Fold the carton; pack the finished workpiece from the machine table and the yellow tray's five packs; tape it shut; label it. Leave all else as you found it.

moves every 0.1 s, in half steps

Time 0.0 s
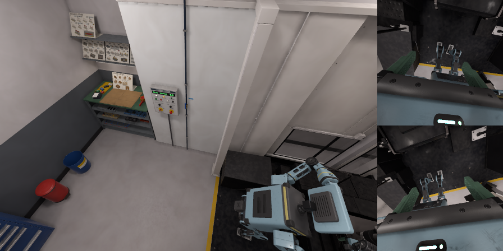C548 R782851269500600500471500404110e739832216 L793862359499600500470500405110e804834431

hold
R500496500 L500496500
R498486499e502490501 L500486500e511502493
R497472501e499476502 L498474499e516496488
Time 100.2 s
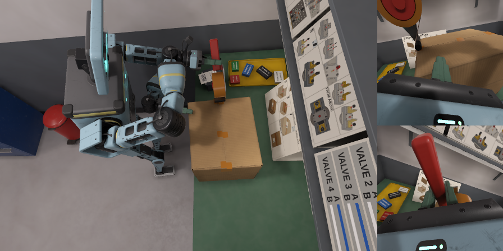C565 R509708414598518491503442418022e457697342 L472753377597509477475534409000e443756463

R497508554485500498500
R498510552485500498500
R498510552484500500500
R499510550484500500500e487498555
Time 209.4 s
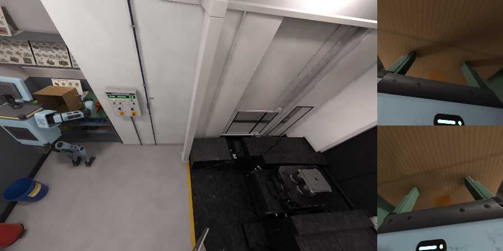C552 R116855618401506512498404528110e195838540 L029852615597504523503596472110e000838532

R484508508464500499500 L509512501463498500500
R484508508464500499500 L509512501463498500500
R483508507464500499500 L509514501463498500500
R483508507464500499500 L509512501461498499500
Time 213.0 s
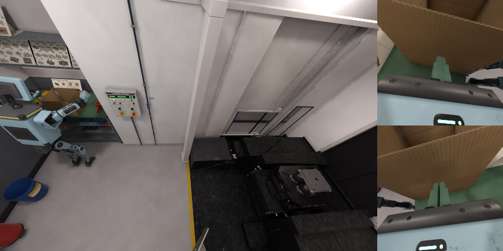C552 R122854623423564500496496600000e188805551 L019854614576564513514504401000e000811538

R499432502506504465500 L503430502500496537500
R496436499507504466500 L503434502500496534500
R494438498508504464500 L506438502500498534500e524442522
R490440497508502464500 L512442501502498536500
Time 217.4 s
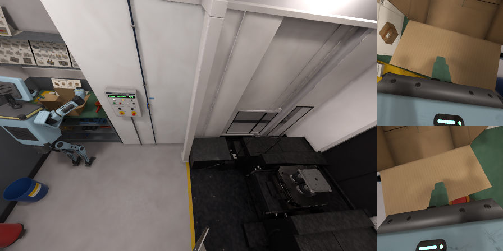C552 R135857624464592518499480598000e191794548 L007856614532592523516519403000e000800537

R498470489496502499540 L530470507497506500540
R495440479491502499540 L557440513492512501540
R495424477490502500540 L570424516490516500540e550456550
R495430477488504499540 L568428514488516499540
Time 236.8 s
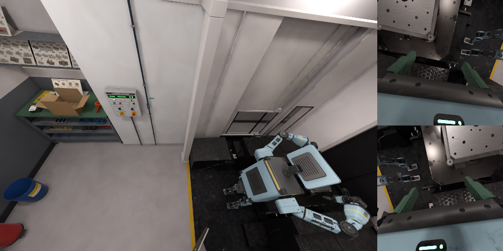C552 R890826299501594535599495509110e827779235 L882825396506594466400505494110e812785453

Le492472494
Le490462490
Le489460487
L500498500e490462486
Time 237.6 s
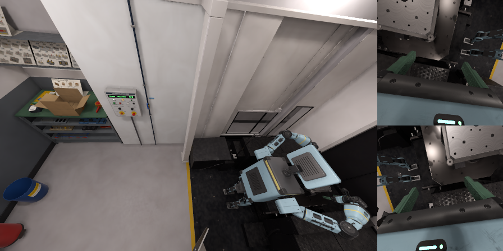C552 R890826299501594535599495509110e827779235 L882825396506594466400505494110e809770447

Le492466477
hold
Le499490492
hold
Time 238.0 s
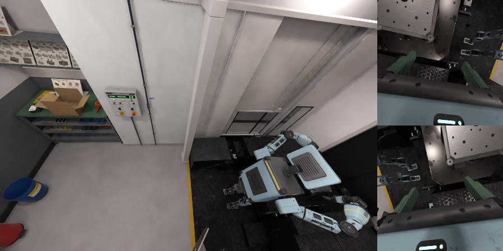C552 R890826299501594535599495509110e827779235 L882825396507594466400505494110e808765444

hold
hold
hold
R500498500 L500498500
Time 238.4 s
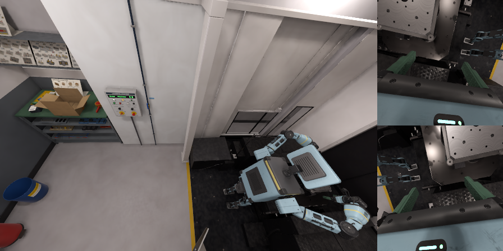C552 R890825299501594535599495509110e827779235 L882825396507594466400505494110e808765444

R500496500e500502497 L500496500e499502504
Re505508493 Le500506507
R498498499e507516490 L498498499e501512508
Re507520490 Le500516510
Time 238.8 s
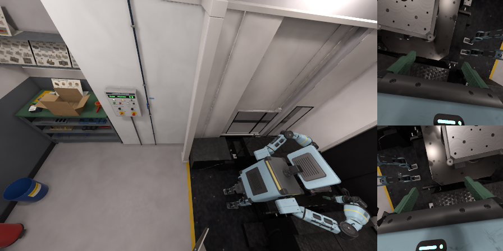C552 R890826299501594535600496509110e828781234 L882825396506594466400504494110e808767445

Re506520492 L501488498500502497500e497516510
Re507524493 Le501522508
Re508524496 L500498500500500500500e501524506
R499498502e507526497 Le499526504
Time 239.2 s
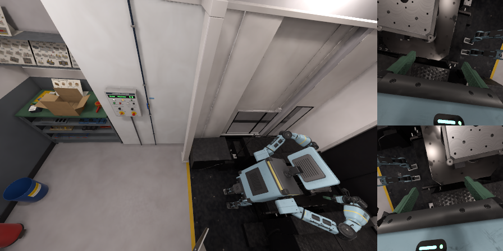C552 R890825299502594535599495509110e829786233 L882824396507594466400505494110e808771446

Re507530500 Le500530503
Re506530502 L500498500e500532500
R500498500e508532503 Le501534498
R500500500e507532505 L500500500e501534498
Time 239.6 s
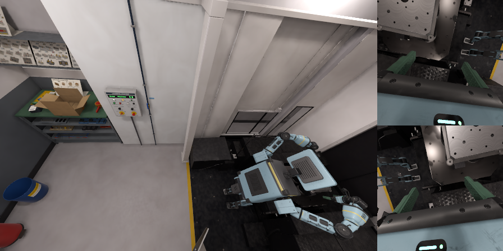C552 R890825299501594535599495509110e831793233 L882824396507594466400505494110e809778447

R499500502e505530506 Le502532497
R500502500e505524506 L500502500e504530498
Re504516505 Le506526502
L500502500
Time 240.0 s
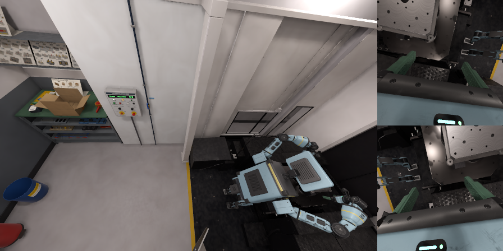C552 R890825299502594535599495509110e832798234 L882824396507594466400505494110e809785447

R500504500
R500504500
hold
hold
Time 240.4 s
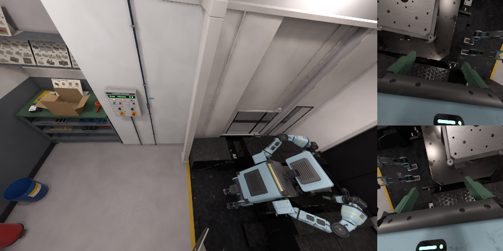C552 R890825299502594535599495509110e832798234 L882825396507594466400505494110e809785447

hold
R531530508503500500500 L533530499497500500500e533536502
R563558515504500501500 L564558497494500501500e562568503
R580574518506500502500 L580576498494498501500e570578498
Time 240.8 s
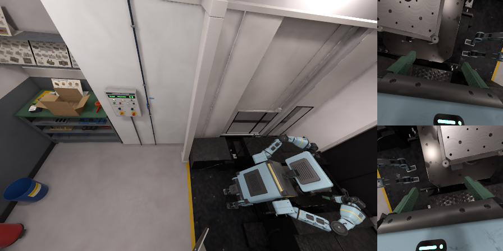C552 R898833301501593537599495509110e836801237 L891832395506593464400505494110e816792447

R579570520507500500500 L580572498493498500500e561564487
R573570518507502500500 L573570498493500500500
R572566517507502500500 L571568497494500498500
R574568516507500500500 L572570495494498498500
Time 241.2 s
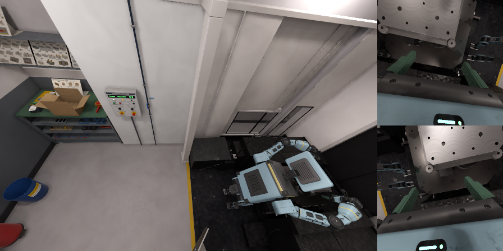C552 R914848305500591542600496508110e845810246 L907847395507591459400504494110e829805442

R575570519507500500500 L574572496493498500500
R565572519508500499500 L565570495493500500500
R552570520510502500500 L553570491491500499500
R537568521512502501500 L536568487488500499500
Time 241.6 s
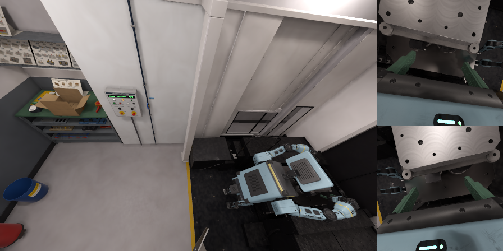C552 R926862308500588547600496508110e853821260 L919860393506588454400504493110e839818431

R523566523513500499500 L523568482487498498500
R511560523513500499500 L512562479487498498500
R501552523512502501500 L505552476488500499500
R497540525510500500500 L500540476491500499500
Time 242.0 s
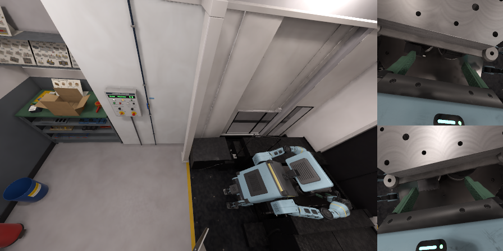C552 R929876314499583556600496507110e855831262 L923875388507583445400504492110e842827430

R499530526506500499500 L501528474494500498500
R499518526503500500500 L503518475
R499510526 L501510474
R497504525 L501504474
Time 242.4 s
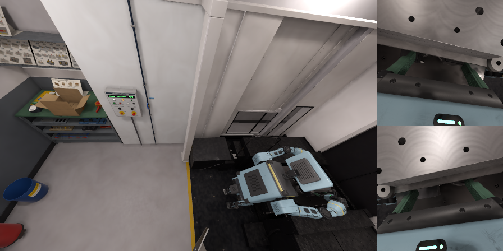C552 R928879319500582557600495507110e856833263 L923878383508582443400504492110e843830429

R498502523 L501502474
R497500518
L500500493
L500500493
hold
R497496515 L500498493
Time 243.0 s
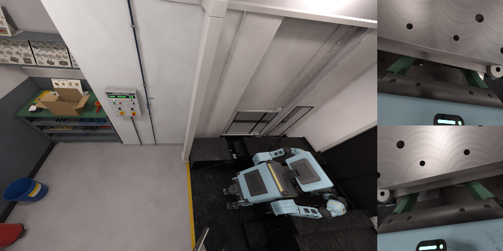C552 R929880321500582557600496506109e856833264 L923878381508582444400504491110e843830428

R497486518 L501488491
R497476518 L500476490498502499500
R496464519 L501464488
R497452522 L500452486
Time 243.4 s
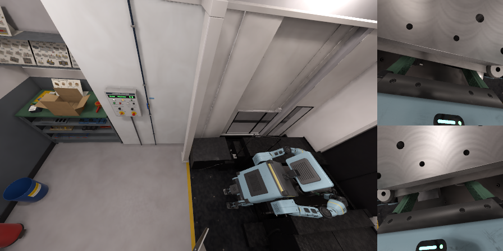C552 R929878321498583556600498506109e856833265 L923878381507583445400503491110e843829428

R495444524 L500440486
R495442524 L502434484
R494446523 L501432481
R493450524 L501436481
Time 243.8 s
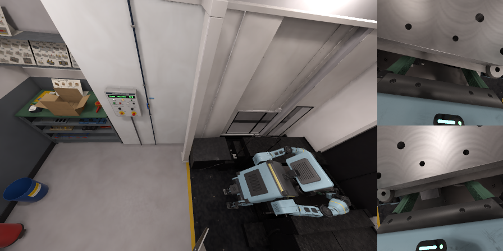C552 R929872321499583555600498505109e856830267 L923873381507583445400503491110e843826427

R493460524 L498448482
R491468523
hold
hold
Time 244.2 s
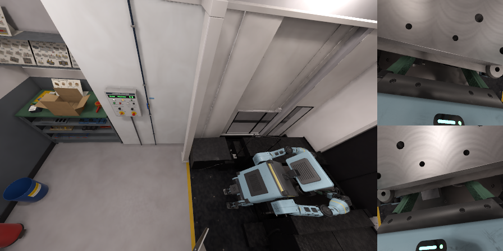C552 R929870321499583555600498505109e856829267 L924870382507583445400503492110e843825426

R482458522513496495500 L488456472488500496500
R473442520520496497500 L479440468482500494500
R467430518522496496500 L473428466479500495500
R463428518522496496500 L470428466479500495500
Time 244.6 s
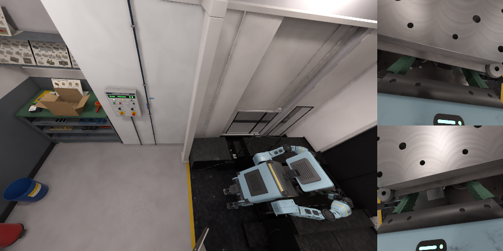C552 R925864320498577563600499505109e854827260 L920863380507577437400502491110e841823432

R461428517523496495500 L468430465477500494500e479472537
R460428518523496495500e483478448 L468428465477500494500
R457426516522496496500e483478456 L464426464479500495500
R455422515520496497500 L463422466482500494500
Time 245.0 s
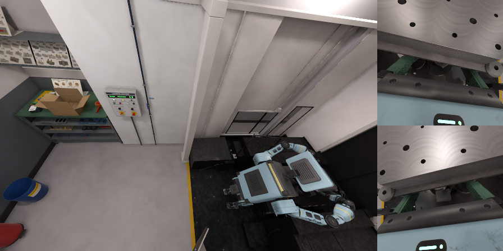C552 R920856319498570572600499504109e851825248 L915855377508569428400502491110e836820440

R452424512518496496500 L460424467483500496500
R453426511518496496500 L460424467483500496500
R453426511515494496500 L460424467486500495500
R453424511513494495500 L460424467486500495500
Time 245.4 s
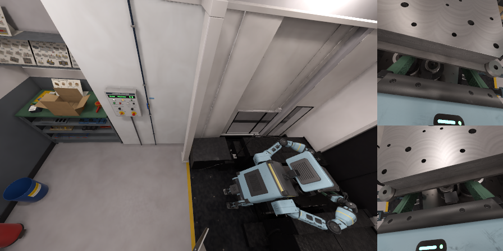C552 R913846318497563578600499504109e846823239 L907844374508563422400501491110e831817447

R451422510515494496500 L459424468486500495500
R450424508515494496500 L458424470486500495500
R450428508513494495500 L458424470487500493500
R450426508513494495500 L458426470487502493500
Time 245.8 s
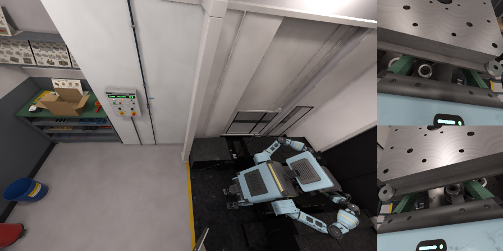C552 R904834315497556583600500503110e841821232 L898832371509555417401501490110e826814452

R448426507513494495500 L458426470487502493500
R453430508513494495500 L461430472489502495500
R465446512 L472444477492502494500
R478466514
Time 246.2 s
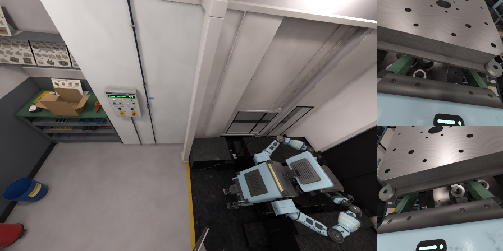C552 R898826314498551586600500503110e837820227 L893824369509551415401501490110e822811455

L493478485
L495478487498502496500
hold
R484468516 L490468483
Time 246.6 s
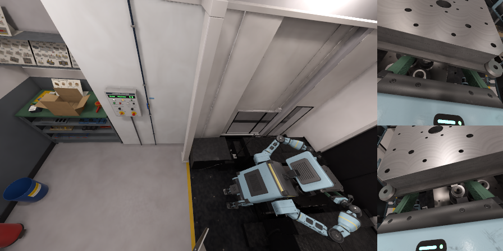C552 R899826314497551586600500503110e837820227 L893825369509551414401500490110e822812455

R484454516e505484511 L489454485497502493500e502486494
R483434517504492491500e505474513 L489436485e502476494
R481420516e502460514 L488420486499502492500e501462491
R481414516e502452518 L488414486e500454486
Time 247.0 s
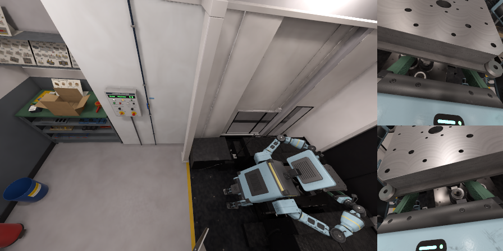C552 R898817314498551586600499503110e837815228 L892816369510551414401501489110e822808455

R481416516503494492500e500450520 L489418485497502493500e500452483
R484432516e498458516 L492434484e498458486
R485448514e498464516 L492448484e498466486
R487440515e496458519 L493440485e497460483
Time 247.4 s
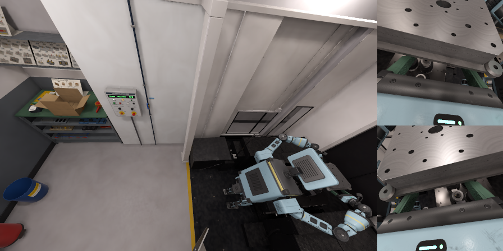C552 R897807314498552586600499503110e836807230 L892806369510551414401502490110e821800453

R486438517e495456521 L492438487e494458481
R484444516e494460525 L490444486e495462479
R488450516e493460530 L493452485e494464474
R493462517505494496500e491464533 L499466487500502497500e495470469
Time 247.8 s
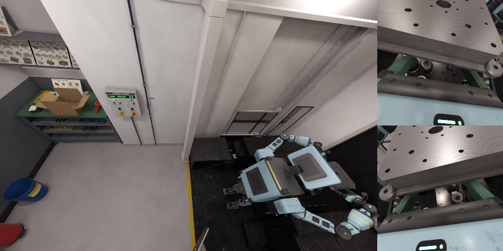C552 R897798314498551586600498503110e834798234 L892797369510550414401503490110e820792449

R496490517504494498500e500488527 L502492487498502499500e503492475
R497498515 L500498486498500499500e507504487
R494494515 L498494486498500499500
L493472485
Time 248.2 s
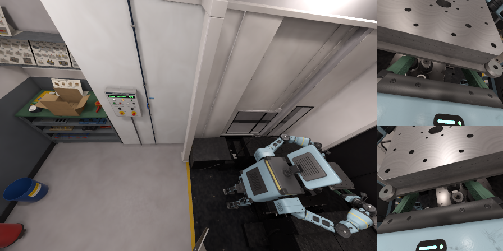C552 R899801314497551586600501503110e834798236 L894800369509551414401500490110e820793447

hold
hold
hold
B497500500
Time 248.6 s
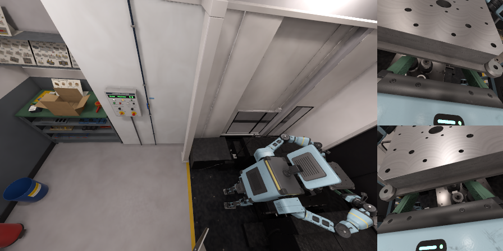C552 R898800314497551586600500503110e834797236 L893799369509551414401500490110e820792447

B489500500
B477500500
B464500500
B452500500
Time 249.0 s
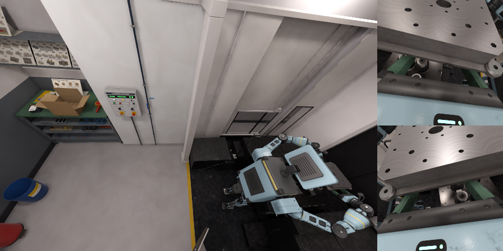C552 R888801313497551586600501503110e825798236 L883799368509551414401500490110e811792446

B444500500
B439500501
B437500501
B438500500
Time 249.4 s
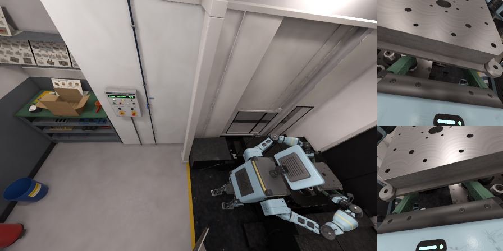C552 R860800312497551586600501503110e799798234 L855799366509551414401500490110e785792445

B442500500
B449500500
B458500500
B469500500
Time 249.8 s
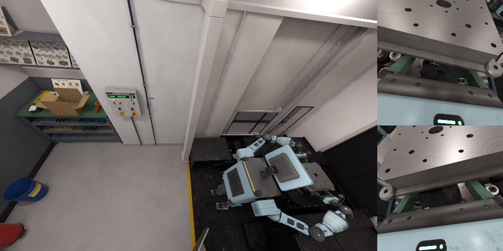C552 R838799310497551586600500503110e776797232 L832798365509551414401501490110e762792443

B482500500
hold
B500500499
B501500497
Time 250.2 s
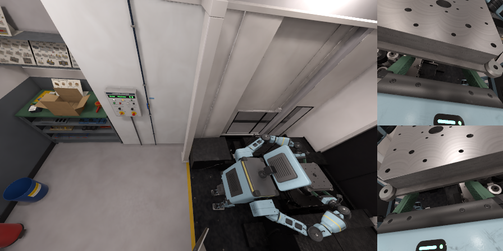C552 R836800310497551586600500503110e771798232 L831799364509551414401501490110e757792443

B500500494
B499500491
B499500489
B499500487
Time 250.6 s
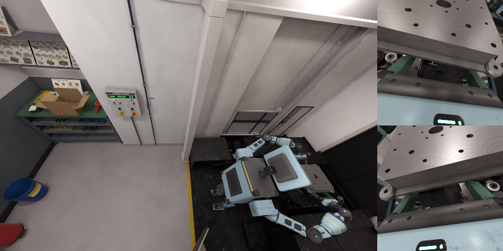C552 R835800305499551586600500500110e769797230 L831798360507551414400501493110e760792441

B500500486
B500500484
B500500484
R484472516503494492500 B500500483
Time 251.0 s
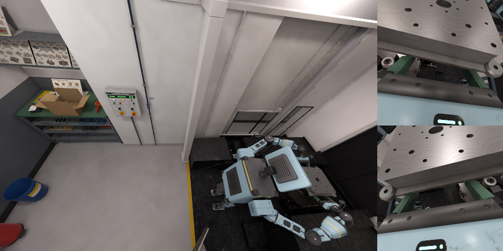C552 R834800299503551586600501496110e764798226 L833799354502551414400500497110e765792438

B500500483
B500500483
B500500484
B500500485
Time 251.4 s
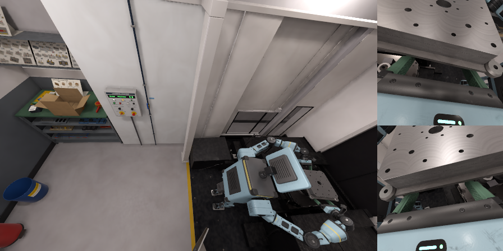C552 R832800291508552585600501491110e758797223 L834799346498551414400500502110e770792434

B500500486
B500500488
B500500490
B500500492
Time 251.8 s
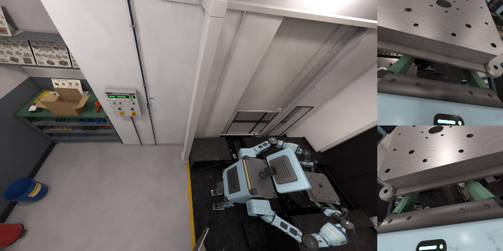C552 R830800286511552585599501487110e754797220 L834799341495551414400500506110e774792431

B500500494
B500500496
hold
B500500497
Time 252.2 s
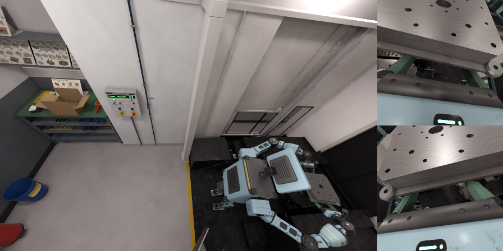C552 R830800285512552585599501486110e753797220 L834799340494551414400500507110e775792429

B500500492
B500500488
B500500486
B500500487
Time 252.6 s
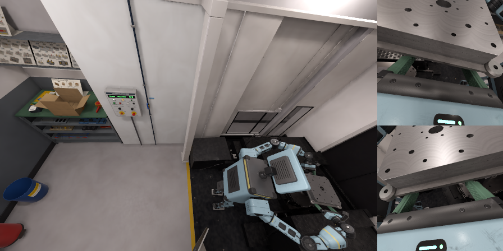C552 R828800281514552585599501483110e749797218 L834799336492551414400500510110e778792427

B500500490
B500500494
B499500498
B497500500
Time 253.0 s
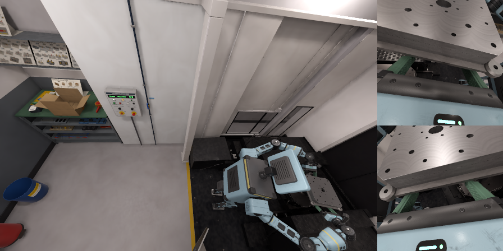C552 R827800278516552584598501481110e747797216 L834799332490551415401500512110e780792425

B493500501
B489500500
B486500500
B482500499
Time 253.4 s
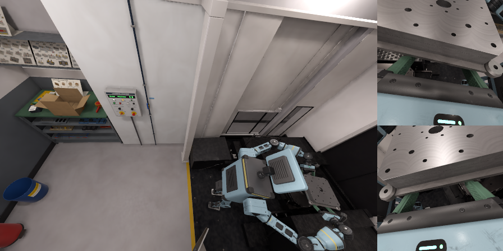C552 R823800279516552584598501481110e743797217 L830799333490551415401500512110e776792426

B479500499
B475500500
B472500500
B469500500
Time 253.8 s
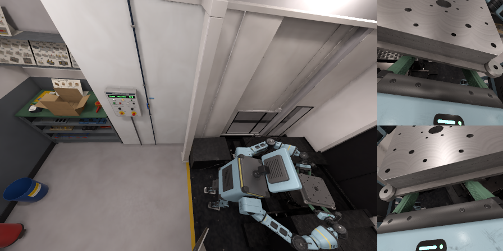C552 R811800280516552584598501481110e732797219 L818799335490551415401500512110e765792427

B465500499
B462500500
B459500500
B456500499
